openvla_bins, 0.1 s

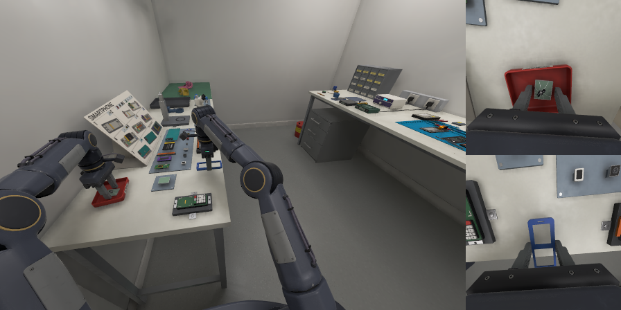R -106 39 693, 0 81 59, -15 -58 80, 47. L -483 141 615, -1 81 58, 15 58 -80, 46. Base. Camera 497, 0 -81 -59

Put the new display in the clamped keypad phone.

128 128 128 128 128 128 85 134 120 125 128 128 128 107 128 128 128
